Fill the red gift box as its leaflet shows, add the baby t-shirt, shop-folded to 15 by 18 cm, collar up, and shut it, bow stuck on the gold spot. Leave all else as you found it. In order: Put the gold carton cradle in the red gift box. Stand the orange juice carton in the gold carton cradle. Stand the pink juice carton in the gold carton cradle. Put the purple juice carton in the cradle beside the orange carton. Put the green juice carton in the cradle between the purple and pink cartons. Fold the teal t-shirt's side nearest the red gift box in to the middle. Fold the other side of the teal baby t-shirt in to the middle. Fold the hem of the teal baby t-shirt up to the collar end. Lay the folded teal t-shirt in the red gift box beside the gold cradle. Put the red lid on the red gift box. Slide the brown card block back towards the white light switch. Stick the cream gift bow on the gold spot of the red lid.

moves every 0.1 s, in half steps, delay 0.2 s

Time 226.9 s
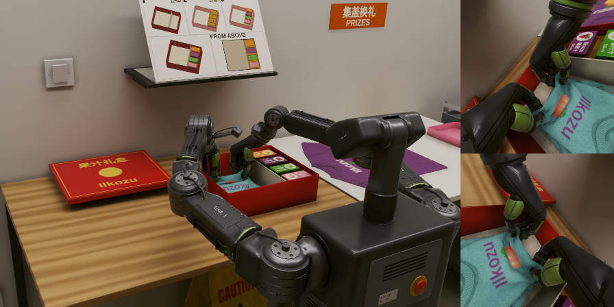C522 R516673635497599488414503551005t516537624i521558625m504557625r487552622l472554609e605634594 L495674623511599496495496400003t517459623i522441625m505440625r487446622l472444610e480640527

R502498500509500505500t499493500i500505500m500507500r500511500l500510500 L500496500509500505500t498510502i499496500m499496500r500492500l499491500
R500498502509500505500t499493500i500505500r500510500 L498498500508500503500t498513502i500494500m499495500r500492500l501493500
R500498502509500505500t499490500i500508500m500507500r500509500l500510500 L498496500509500505500t499514502i500492501m500494501r500492500l501492500
R500496500508500503500t499493500i500505500 L500494500509500505500t500508500m500495500r500494500l501494500
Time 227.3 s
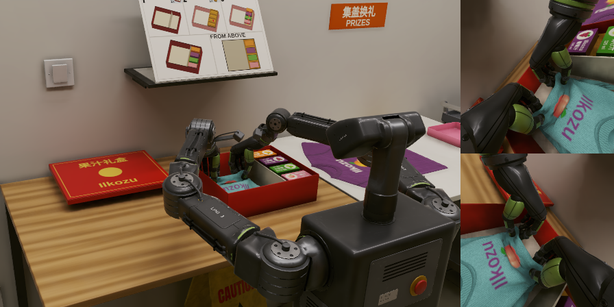C522 R515673635493600494414497551015t515532624i521562625m504563625r487562622l472563609e609633595 L495675624508600502495502400015t515467624i521437625m504437625r487438622l472436610e478640525

R500494500507500505500t500494500i500505500m500505500r500506500l500507500 L500494500509500505500t500505500i500496500m500495500r500494500l500494500
R498494500507500505500 L500494500509500505500m500497500
R500494500506500503500 L500494500506500503500t500501500
R500490500506500501500 L500490500504498501500
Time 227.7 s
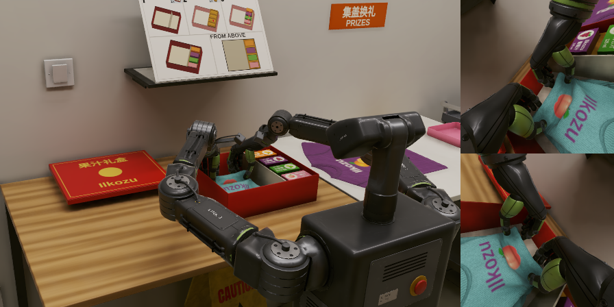C522 R515673636490600500414492550029t515525624i521569625m504569625r487569622l472571610e611633596 L495674625505600508495508400030t515476624i521431625m504431625r487431622l473429610e476641523

R500484500505500503500 L500484500504498501500
R502478498505500503500 L500478498505500503500
R504470497504500501500 L501472496505500503500
R503464494504500501500 L503464494504500501500
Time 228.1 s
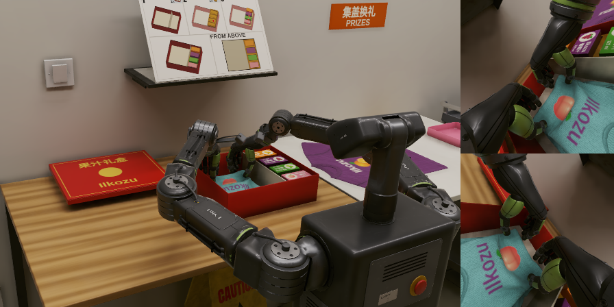C522 R515671637489599503414488550030t515524624i521569625m504569625r487570622l472572610e612632596 L494672625503599511496511401030t515476624i521431625m504431625r487430622l473429610e475640522

R504458487 L507456489
R508452483 L510450482
R513446478498500500500e505470493 L513446476498500500500
R516444471496500499500 L514446472496500499500e500470488
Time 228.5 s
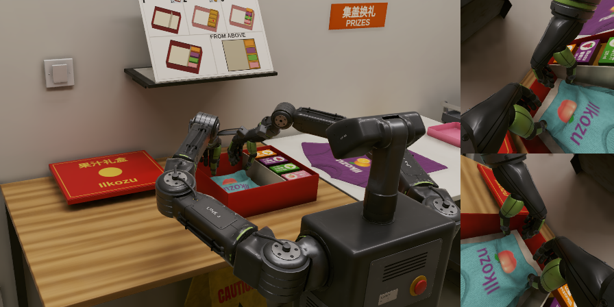C522 R516662635488599506414487550030t515524624i521569625m504569625r487570622l472572610e614628595 L495663623502599513495514401030t515476624i521431625m504431625r487430622l473429610e475636521

R518446469 L518448469e501468490
R516454470496500499500 L518454467496502499500e498476488
R513468476495500497500 L513468474496502499500e501480496
R510478482495500497500 L508478483495500497500e502488498
